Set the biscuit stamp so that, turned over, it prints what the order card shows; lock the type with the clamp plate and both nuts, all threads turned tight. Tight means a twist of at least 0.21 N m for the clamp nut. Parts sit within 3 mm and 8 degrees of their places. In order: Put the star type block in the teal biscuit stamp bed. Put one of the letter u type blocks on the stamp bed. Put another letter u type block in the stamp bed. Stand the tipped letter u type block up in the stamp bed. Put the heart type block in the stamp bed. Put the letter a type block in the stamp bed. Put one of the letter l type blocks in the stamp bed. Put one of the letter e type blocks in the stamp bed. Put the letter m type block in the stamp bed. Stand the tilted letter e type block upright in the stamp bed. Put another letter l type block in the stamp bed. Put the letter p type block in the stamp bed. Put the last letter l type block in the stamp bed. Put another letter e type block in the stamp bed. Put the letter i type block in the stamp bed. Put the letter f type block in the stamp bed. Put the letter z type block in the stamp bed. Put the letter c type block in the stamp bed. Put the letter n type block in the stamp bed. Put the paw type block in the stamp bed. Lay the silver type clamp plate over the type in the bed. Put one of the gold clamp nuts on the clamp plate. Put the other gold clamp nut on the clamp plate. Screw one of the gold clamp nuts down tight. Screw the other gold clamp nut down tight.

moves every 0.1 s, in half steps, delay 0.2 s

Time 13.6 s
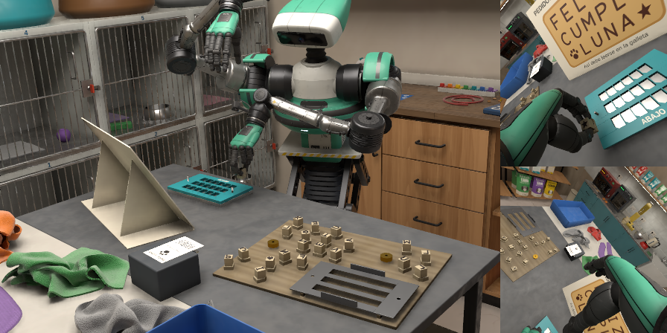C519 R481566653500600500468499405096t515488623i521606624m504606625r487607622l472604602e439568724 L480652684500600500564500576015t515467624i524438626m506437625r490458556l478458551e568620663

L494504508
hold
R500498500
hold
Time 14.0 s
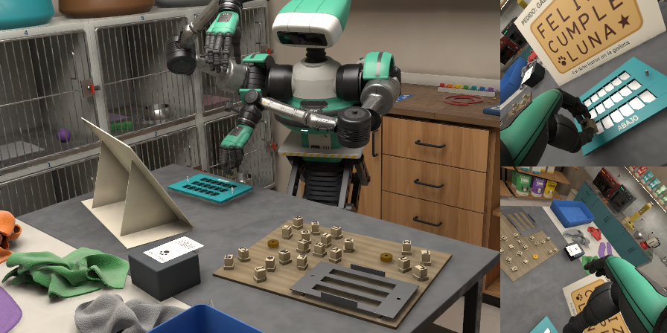C519 R481566653500600500468499405096t515488623i521606624m504606625r487607622l472604602e439568724 L476653689500600500566500575015t515467624i524438626m506437625r490458556l478458551e565618664

L500502498499498502500
L496510493498496509500e507496496
L496518491499496511500e511496493
L499522494
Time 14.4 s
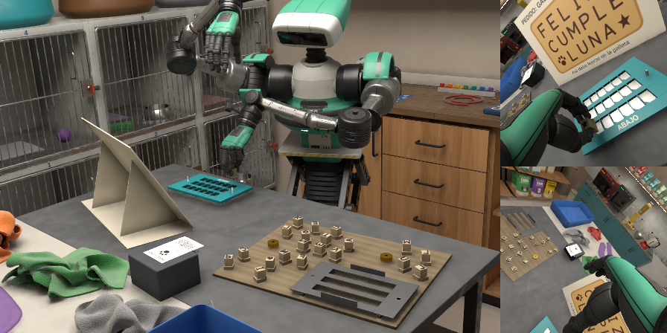C519 R481566653500600499468499405096t515488623i521606624m504606625r487607622l472604602e439568724 L475654688499600499565502576015t515467624i524438626m506437625r490458556l478458551e565618663

L500524500
L500526500
L500524500
L502520500
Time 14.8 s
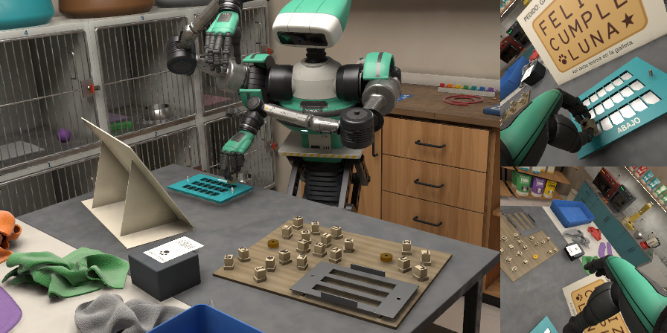C519 R481566653500600499468499405096t515488623i521606624m504606625r487607622l472604602e439568724 L475658687494600499564504577015t515467624i524438626m506437625r490458556l478458551e567619663

L500514500
L500506500
hold
hold
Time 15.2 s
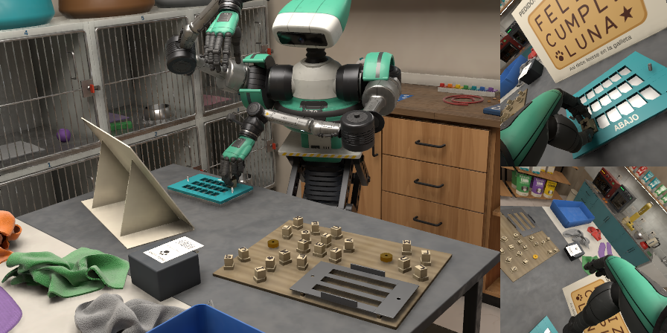C519 R481566653500600499468499405096t515488623i521606624m504606625r487607622l472604602e439568724 L475662687495600499564504577015t515467624i524438626m506437625r490458556l478458551e567621663

hold
L500502500t502489497i499507498m500506498r500499499
L500504500t501496499i500502499m500502499r500499500
L500504500t500501500i500499500m500499500r500501500
L500502500500502500500t500501500i500498500r500501500
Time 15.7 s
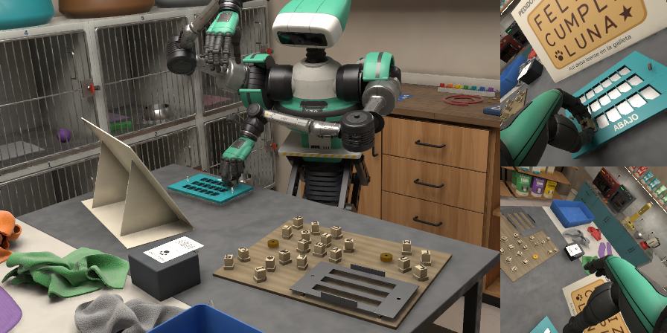C519 R481566653500600499468499405096t515488623i521606624m504606625r487607622l472604602e439568724 L475663687494600499564504577016t516468624i524437626m506437625r490457556l478458551e567621663

L500500500t500501500i500498500m500498500
L500496502500498500500t500502500i500498500m500497500
L500482502t500503500i500497500
L500468500m500499500r500500501l500500501
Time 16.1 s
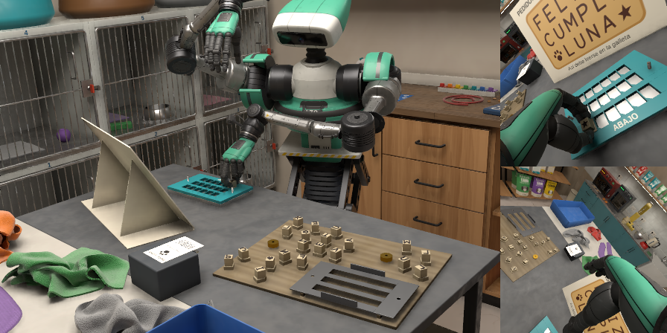C519 R481566653500600499468499405096t515488623i521606624m504606625r487607622l472604602e439568724 L475663687495600499564504577020t516470624i524435626m506435625r490458556l478458551e567621663

L500456500r500501502l500502504e495474495
L500452500t500501500r500501506l500501503e494460493
L500448500r500501504l501502505e494446491
L502450500m500499500r500500503l500500503e496442491
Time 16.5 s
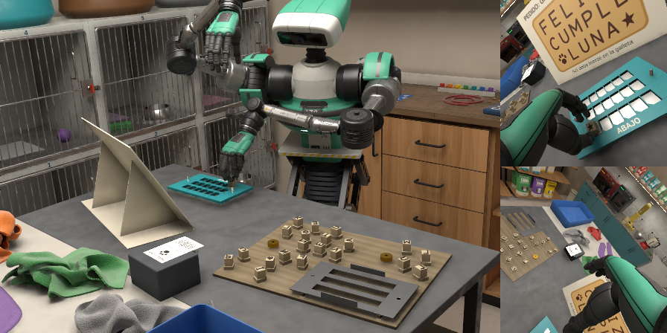C519 R481566653500600499468499405096t515488623i521606624m504606625r487607622l472604602e439568724 L475655687494600499564505577024t515472624i524433626m506433625r490459559l478460554e566616663

L500466502r500500502l500500503
Lr500500502l500500502
L500498500r500500502
Lt500501500r500500502l501500501
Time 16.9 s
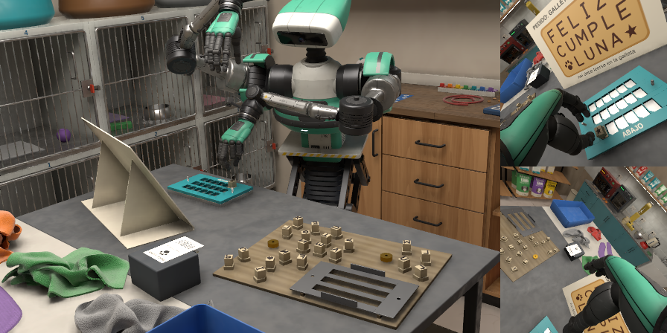C519 R481566653500600499468499405096t515488623i521606624m504606625r487607622l472604602e439568724 L475648688494600499563505577025t515473624i524433626m506433625r490460563l478460557e565609661

Lr500500502l501500501
Lr500500502 B500500497
Ll500501501 B502501488
Ll500501501 B504503475
B506505461
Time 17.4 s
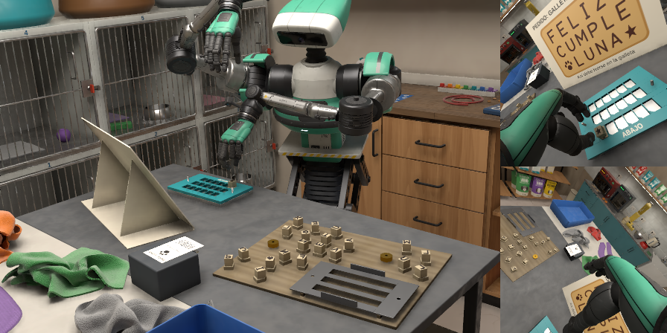C519 R480566654500600499467499406096t515488623i521606624m504606625r487607622l472604602e439568725 L474648688494600499564505576026t515474624i524433626m506433625r490460566l479460559e565609661

B507505448
B509506438
B511507429
B512508423
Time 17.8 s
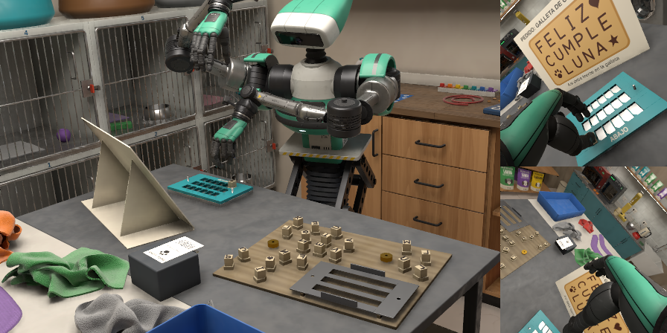C519 R467566661499600500455499411096t515488623i521606624m504606625r487607622l472604602e437568737 L467648696494600500574505567026t515474624i524433626m506433625r490460566l478461560e553609657

B512508419
B512508419
B512508421
B511507425
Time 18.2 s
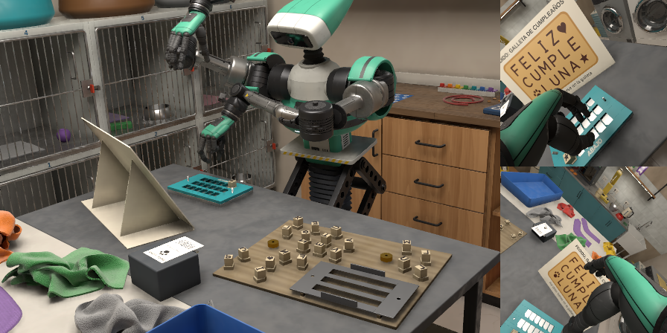C519 R450566675499600500436499423096t515488623i521606624m504606625r487607622l472604602e437568757 L457648710494600501587504549026t515474624i524433626m506433625r490460566l478461560e532609653

B510507431
B509506439
B508505450
B506504463
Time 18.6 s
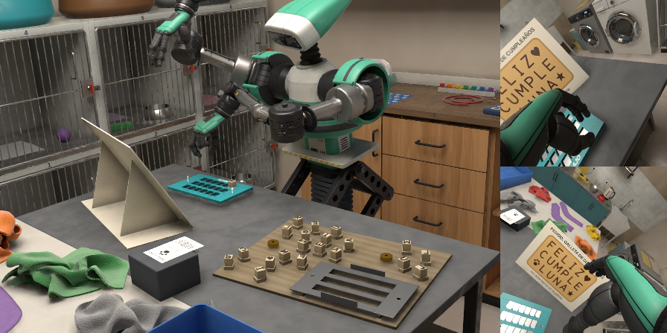C519 R437566692500600500422499437096t515488623i521606624m504606625r487607622l472604602e440568774 L450648724495600502595504531026t515474624i524433626m506433625r490460566l478461560e513609654

B503503477
hold
hold
hold
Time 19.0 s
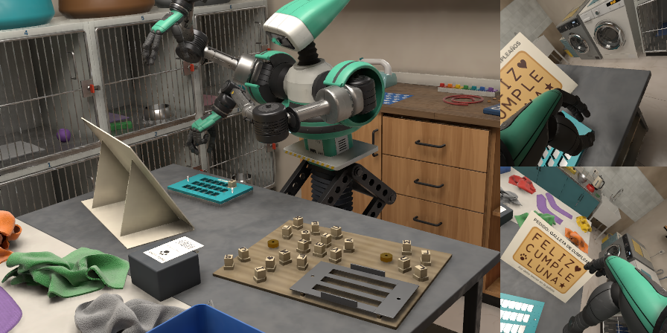C519 R433566699500600500418499443096t515488623i521606624m504606625r487607622l472604602e442568781 L449648730495600502597504524026t515474624i524433626m506433625r490460566l478461560e506609655

hold
hold
L503496481t500503500i500498500m500498500
L506490457500498500500
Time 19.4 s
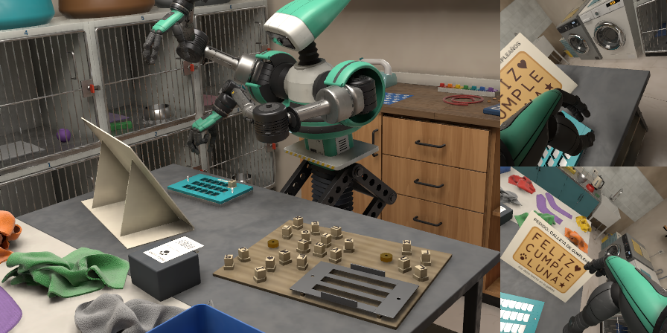C519 R433566699499600500418499443096t515488623i521606624m504606625r487607622l472604602e442568780 L449648730495600502597504524026t515474624i524433626m506433625r490460566l478461560e506609655

L511490423m500498500
L517492397500496500500
L524496370500494498500e576496404
L531496356500494498500e594494399
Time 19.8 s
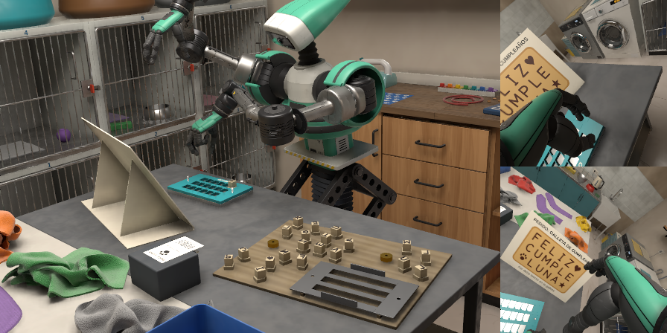C519 R433566699499600500418499443096t515488623i521606624m504606625r487607622l472604602e442568780 L451647716494600502597505526031t515476624i524431626m506430625r490460566l478461560e513609644

L536496350500494498500e609496404
L541500353500494498500e619500416
L544500357498494499500e625496431
L549500359498494499500e633494441
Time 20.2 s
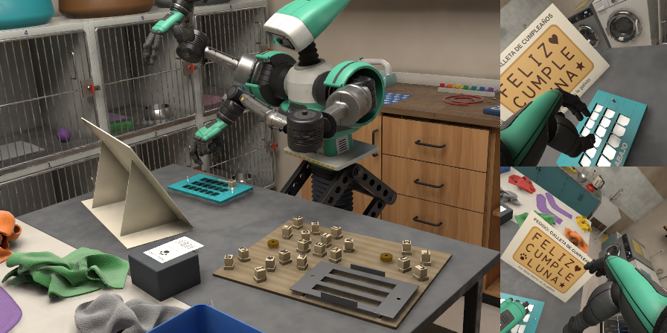C519 R433566699499600500418499443096t515488623i521606624m504606625r487607622l472604602e442568780 L458646687495600502595504530031t515476624i524431626m506430625r490460566l478461560e534608624

L553500360500494498500e636492457
L556502364500494498500e637490469
L559504367500494498500e636488482
L564504370500494498500e631486495
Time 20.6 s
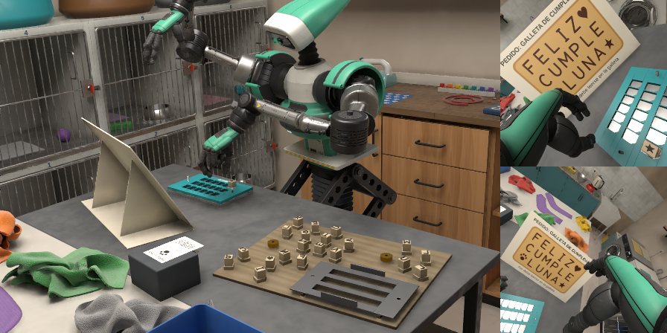C519 R433566699499600500418499443096t515488623i521606624m504606625r487607622l472604602e442568780 L468646659496600502594503533031t515476624i524431626m506430625r490460566l478461560e562607615

L569502373500492498500e626484507
L573502376e620482519
L578504379500494498500
L581504382500494498500
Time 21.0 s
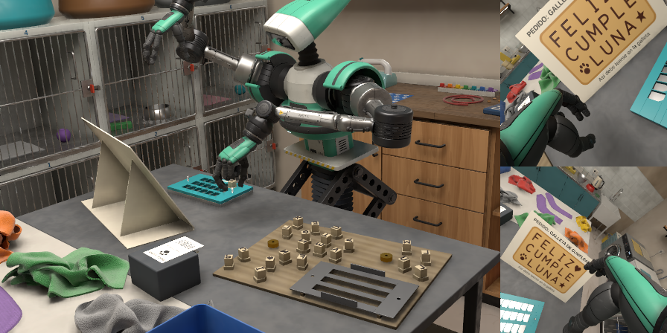C519 R433566699499600500418499443096t515488623i521606624m504606625r487607622l472604602e442568780 L480647636497600501593503537031t515476624i524431626m506430625r490460566l478461560e581605614

L584506385500492498500
L589506388
L594506391498494499500
L599506394498494500500
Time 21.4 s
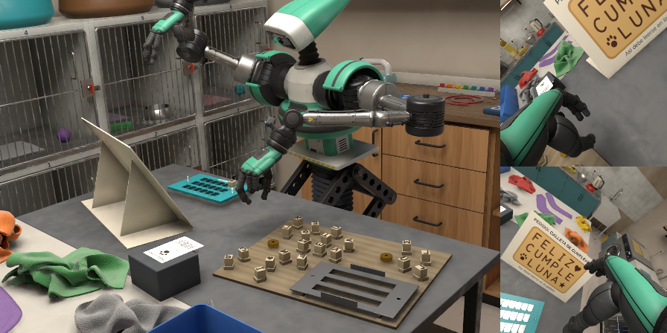C519 R433566699499600500418499443096t515488623i521606624m504606625r487607622l472604602e442568780 L499649610498600501591502541031t515476624i524431626m506430625r490460566l478461560e607600623

L602506397500492500500e558486543
L607508400500494498500e547488539
L609508404500494498500e540496535
L614508407500494498500e536490534
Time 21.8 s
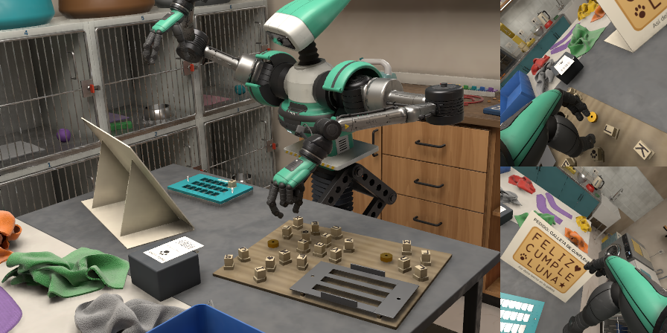C519 R433566699499600500418499443096t515488623i521606624m504606625r487607622l472604602e442568780 L519650589498600501589502545031t515476624i524431626m506430625r490460566l478461560e619596631

L619508409500494498500e531494531
L624512412500494498500e520498522
L627510414500494498500e517504518
L629512417500494498500
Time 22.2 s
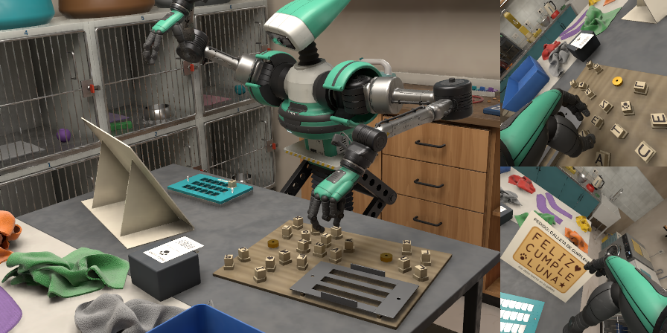C519 R433566699499600500418499443096t515488623i521606624m504606625r487607622l472604602e442568780 L543652570499600501587501549031t515476624i524431626m506430625r490460566l478461560e626595637

L626514426
L614514438498496499500
L587514453
L562514468500496498500
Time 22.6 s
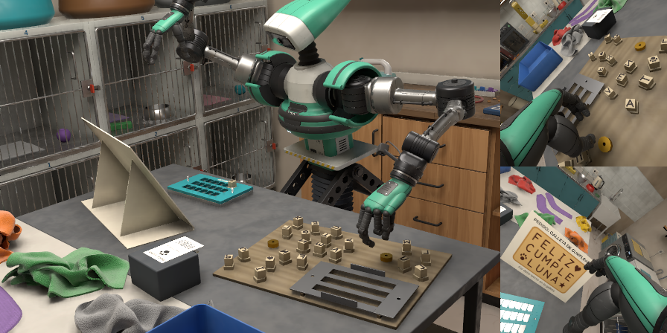C519 R433566699499600500418499443096t515488623i521606624m504606625r487607622l472604602e442568780 L568655555499600500585501552031t515476624i524431626m506430625r490460566l478461560e627596639

L531508484500498498500
L511502495
hold
hold
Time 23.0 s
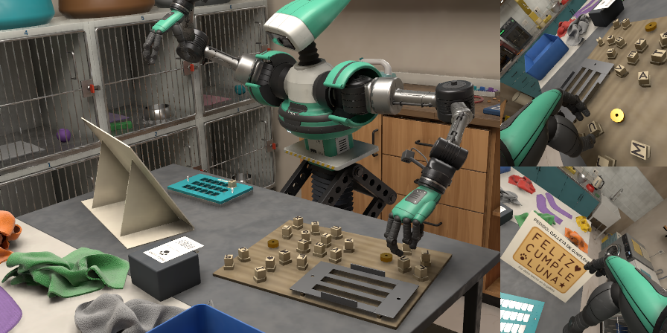C519 R433566699499600500418499443096t515488623i521606624m504606625r487607622l472604602e442568780 L576656550500600500585500553031t515476624i524431626m506430625r490460566l478461560e627597638

L497518497500500498500
L496536493i500501500
L497542495t500495499i499503499m500502499l501500499
L500534498t500498500i500503500m500502500l501500500
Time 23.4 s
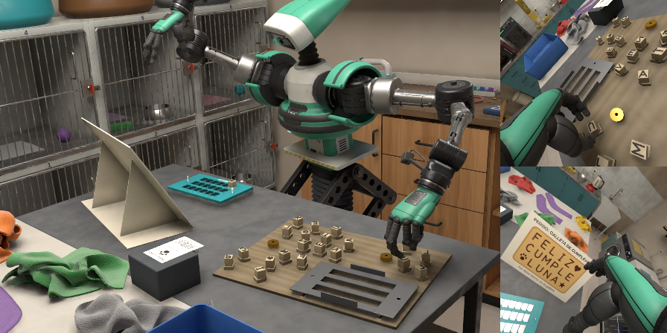C519 R433566699499600500418499443096t515488623i521606624m504606625r487607622l472604602e442568780 L576660550501600500585499553031t515476624i524431626m506430625r490460566l478461560e626597637

L500520500t500493500i500505500m500508500
Lt500491500m500510500
Lt500492500i500505500m500505500
Lt500502500i500505500m499500500
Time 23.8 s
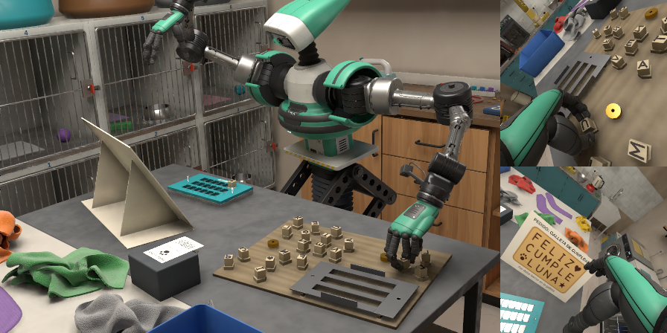C519 R433566699499600500418499443096t515488623i521606624m504606625r487607622l472604602e442568780 L576665550501600500585499553019t515470624i524436625m506437625r490460566l479461560e625598637

Lt500499500i500501500m500502500
Lt500492498i499503499m500505498r500500499l500500499
Lt501484495i499505498m500508497r500500497l500500497
L500496502t502481494i499507497m500509496
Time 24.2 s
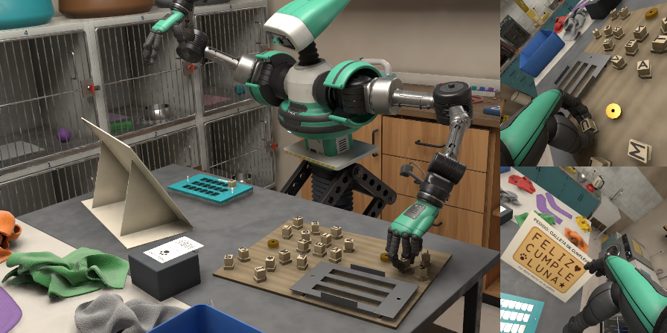C519 R433566699499600500418499443096t515488623i521606624m504606625r487607622l472604602e442568780 L576665550501600500585500553017t515470625i524438626m506438626r490460566l479461560e625598637

L500484502t502483494r500500497l501500497
L497468503500502498500t501488497i499506499m500507498r500500497l501499497
L487444514500508498500
L473428532502518500500m499507497r500500497l500500498
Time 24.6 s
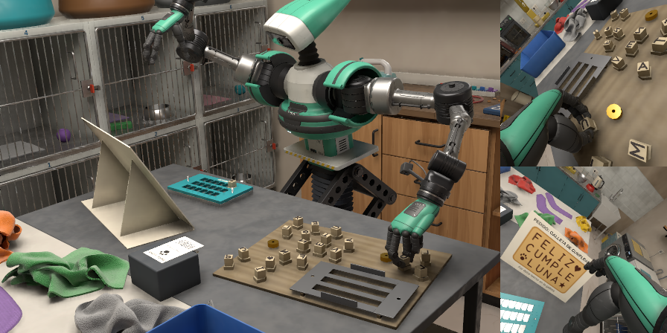C519 R433566699499600500418499443096t515488623i521606624m504606625r487607622l472604602e442568780 L576662550501600500585499553015t516468624i524438625m507438625r490460562l479461556e626597637

L453442558502530500500r500499497l500500498
L432468580500544500500t501486496i499506498m499508497l500500498
L412488601500556500500t502484495i499507497m500508497r500499498l500499498e509508510
L403492612500564502500t502482494i498508497m500509496r500499498
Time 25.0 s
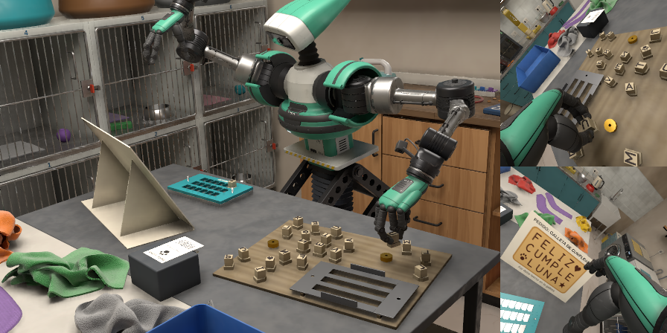C519 R433566699499600500418499443096t515488623i521606624m504606625r487607622l472604602e442568780 L567651560502600500593499536015t515469624i524438626m506439625r490459558l479460553e628596640

L397494620502566501500l500499499
L395496622502568500500r500499499l500499499
L395498622502568500500r499499499
L395498622502568500500
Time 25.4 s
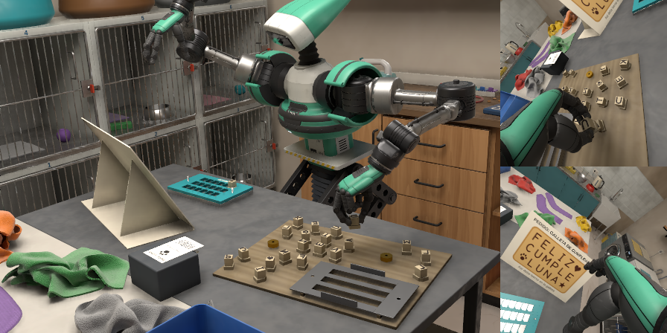C519 R433566699499600500418499443096t515488623i521606624m504606625r487607622l472604602e442568780 L547650583501600499600499492015t516468624i523438625m507439625r490458557l478459551e627597639

L395500622502568501500
L395500622502568501500
L397500621502566501500
L397500621502566500500t501485495i500506498m499508497r500499499
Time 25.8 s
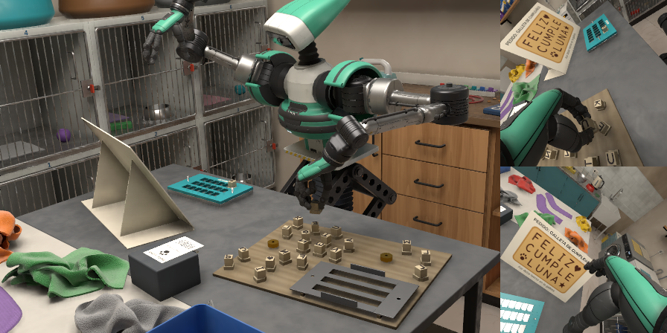C519 R433566699499600500418499443096t515488623i521606624m504606625r487607622l472604602e442568780 L526650607501600499585499447015t516468624i523438625m507439625r490458556l478459551e618598630

L397502621500566500500t501484495i499507498
L397500620500566502500t501483494m499509496e376512443
L397500620502566501500e358508452
L398500619502566500500e340508465
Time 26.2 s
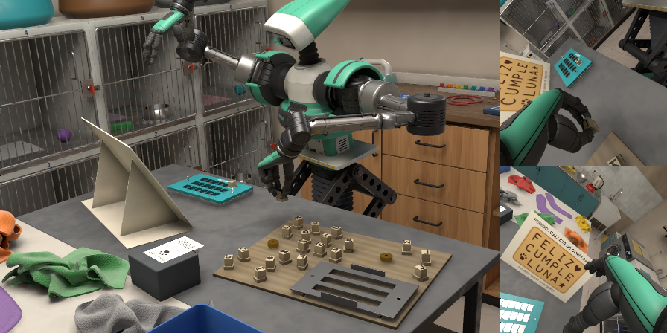C519 R433566699499600500418499443096t515488623i521606624m504606625r487607622l472604602e442568780 L508650629501600499557498418015t515468624i524438625m506439626r490457556l478459551e603600621

L397504621500566500500e330510482
L397504621500566502500e323510504
L397504621500566502500e319508526
L397504621502566501500e319508551
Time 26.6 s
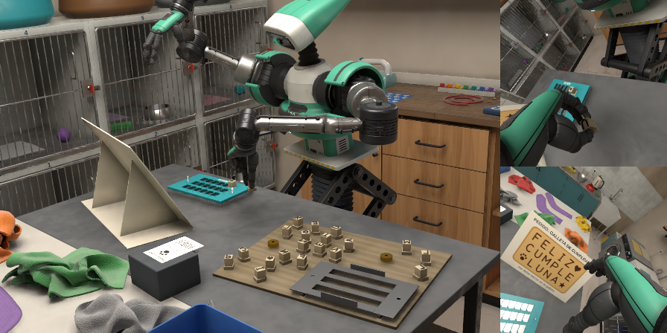C519 R433566699499600500418499443096t515488623i521606624m504606625r487607622l472604602e442568780 L485651656501600499508499400015t515468624i523438625m505439625r490457556l478459551e563603614

L397508621500566502500e323508574
L397508621500566502500e330504602
L405510613500562500500e349502619
L417510602500554502500e377500625
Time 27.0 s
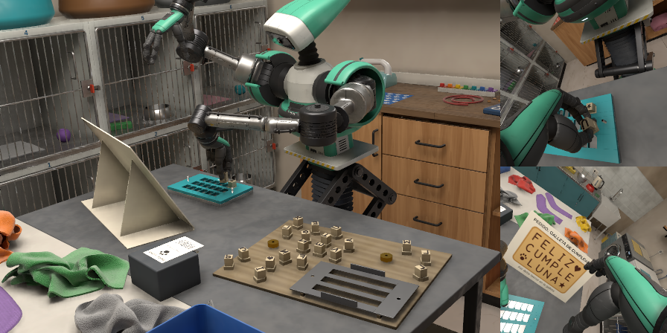C519 R433566699499600500418499443096t515488623i521606624m504606625r487607622l472604602e442568780 L464652680501600500463500407015t515468624i523438625m505439625r490457556l478459551e527604629

L437512578500542502500e411500612
L456514555499530502500
L478508526
L492504508500504502500t500489497i500506498m500507497
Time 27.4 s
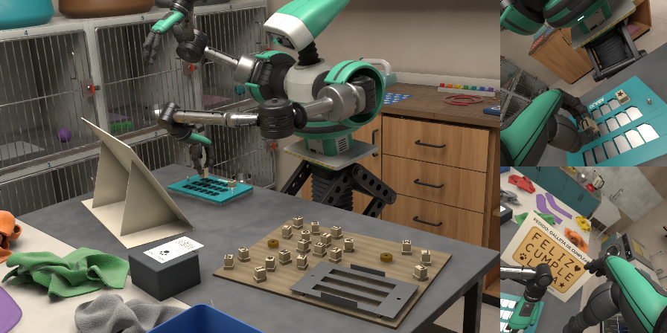C519 R433566699499600500418499443096t515488623i521606624m504606625r487607622l472604602e442568780 L451654695501600500438501422015t515468624i523438625m505439625r490457556l478459551e510604647

Lt500488497
Lt500489497
hold
L500498498500498502500i499504499
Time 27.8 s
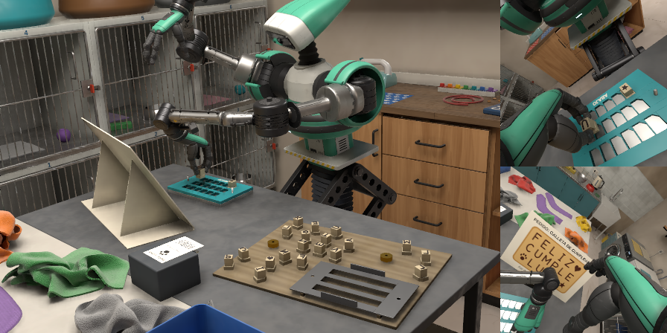C519 R433566699499600500418499443096t515488623i521606624m504606625r487607622l472604602e442568780 L449655697501600500434501424015t515469624i524438625m506439625r490457556l478459551e507604653

L499498494505494503500
L498504492507494502500
L499516494504496501500
L500524498t502489497i498507498m500504499
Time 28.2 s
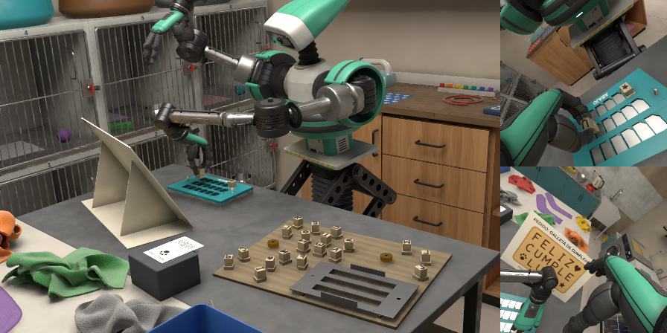C519 R433566699499600500418499443096t515488623i521606624m504606625r487607622l472604602e442568780 L449655697499600503437502423013t514467624i524438625m505441624r490457556l478459551e508605651

L500526502
L500522502
L500520500t503490497i499509497m501501499
L500514500
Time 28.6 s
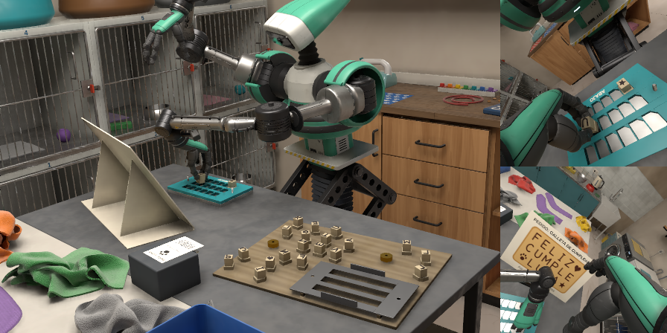C519 R433566699499600500418499443096t515488623i521606624m504606625r487607622l472604602e442568780 L449660697499600503437502422011t514466624i524437626m505443624r490457556l478459551e508608652

hold
Lt503488496m500502500
Lt504485495i498509497
Lt504484495i497510497m500503500
hold
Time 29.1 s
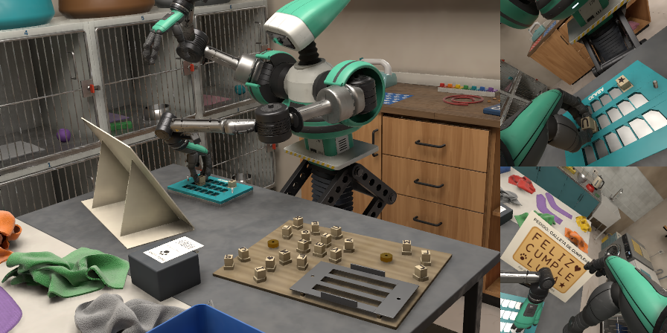C519 R433566699499600500418499443096t515488623i521606624m504606625r487607622l472604602e442568780 L449661697499600503437502422010t514466624i525438625m506444624r490457556l478459551e508608652

L500504498
Li498511497m500502499
L501504498
L503504497
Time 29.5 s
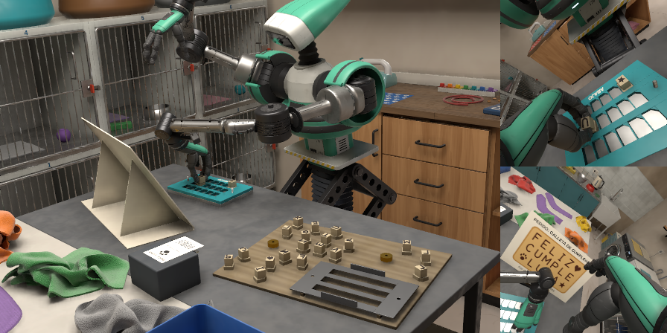C519 R433566699499600500418499443096t515488623i521606624m504606625r487607622l472604602e442568780 L448661697499600503437502422010t514466624i524437625m506444624r490457556l478459551e508608652

hold
L504504499
L502506501
hold
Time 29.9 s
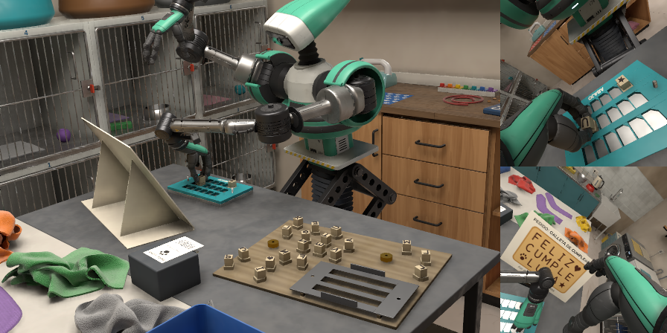C519 R433566699499600500418499443096t515488623i521606624m504606625r487607622l472604602e442568780 L449661697499600503437502422010t514466624i524438626m506444624r490457556l478459551e508609652

L502506500
L501506498
hold
Lt505485495m500501500
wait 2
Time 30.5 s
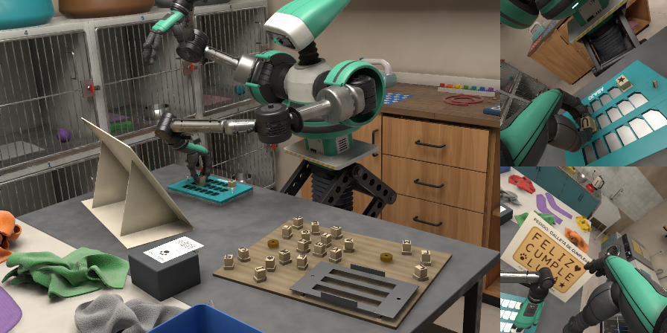C519 R433566699499600500418499443096t515488623i521606624m504606625r487607622l472604602e442568780 L449662697499600504437502422010t515466624i524438626m506444624r490457556l478459551e508609652

L502496500
L502488500
L502488500
Lt504491497i498510496m500499500
Lm500499501
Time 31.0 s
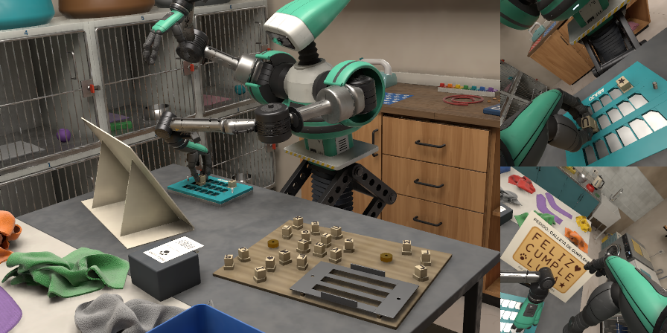C519 R433566699499600500418499443096t515488623i521606624m504606625r487607622l472604602e442568780 L449660697499600503437502422010t515465624i524437626m506444624r490457556l478459551e508608652

L500498500
Lt503490497
hold
L500496500
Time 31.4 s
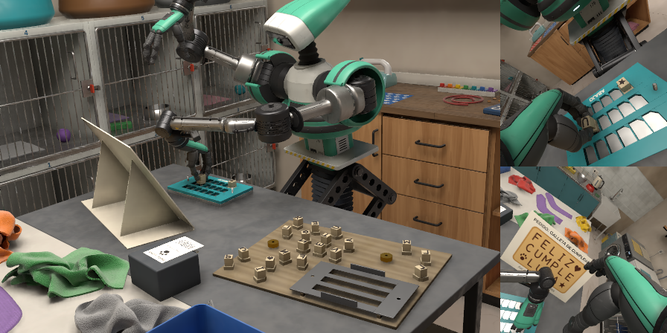C519 R433566699499600500418499443096t515488623i521606624m504606625r487607622l472604602e442568780 L449660697499600503437502422011t516466624i524437625m506443625r490457556l478459551e508608652

L500474500e498482499
L502456500
L512460491
L526480479
L544492462
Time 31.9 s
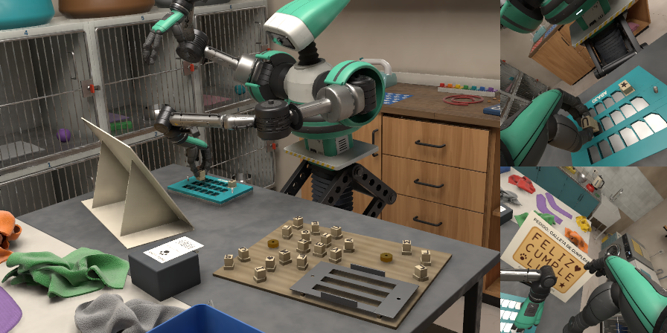C519 R433566699499600500418499443096t515488623i521606624m504606625r487607622l472604602e442568780 L449655696499600503437502422011t516466624i524437625m506443625r490457556l478459551e508605651

L561498447501500498500e550502431
L578500433t502489497i498511497e566502421
L586502424501500496500t502487496i498512496m500501499e579502420
L591504421t503486496i498513496m500502499e590504423
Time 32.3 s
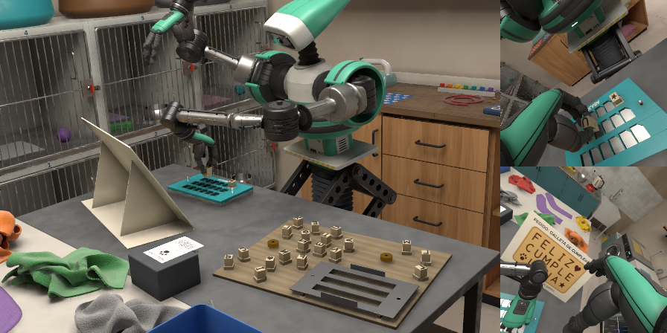C519 R433566699499600500418499443096t515488623i521606624m504606625r487607622l472604602e442568780 L458653688499600503437502422011t516466624i524437625m506443625r490457556l478459551e518605637

L591508421501500496500t503485495e590506433
L584508427i498514495m500502499e587504447
L576508435501500496500e578504459
L559508450e561504472
